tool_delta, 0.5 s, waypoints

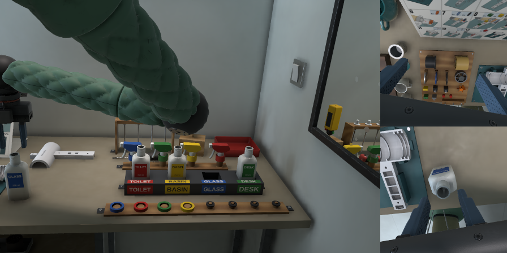R -483 404 846, 0 100 0, 97 0 23, 45. L -960 276 1049, 0 100 0, 100 0 -8, 110. Base. Camera 1383, 2 35 94, 100 -7 0

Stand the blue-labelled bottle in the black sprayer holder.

R500500540500500499500 L500500500500500500500 B500500500
